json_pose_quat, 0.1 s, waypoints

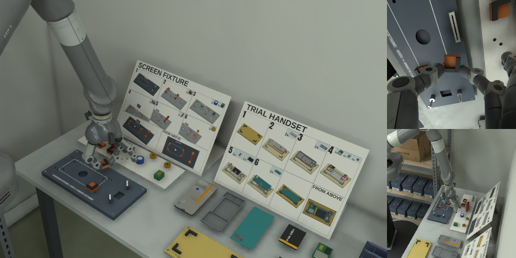R 532 -83 74, 0 0 -100, 83 -56 0, 23, tips 0 -24 176, 30 95 176, 0 22 178, -30 95 176. Base. Camera -378 -623 964, 79 21 -58, 31 -95 8
{"arm": {"position": [0.532, -0.083, 0.074], "rotation": [0.001, 0.882, 0.471, -0.001], "gripper": 0.023, "thumb": [0.000, -0.024, 0.176], "index": [0.030, 0.095, 0.176], "middle": [0.000, 0.022, 0.178], "ring": [-0.030, 0.095, 0.176]}, "base": [0.000, 0.000, 0.000]}

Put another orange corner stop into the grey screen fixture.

{"arm": {"position": [0.523, -0.092, 0.071], "rotation": [0.000, 0.850, 0.527, -0.002], "gripper": 0.009, "thumb": [0.000, -0.011, 0.171], "index": [0.030, 0.096, 0.176], "middle": [0.000, 0.000, 0.169]}}
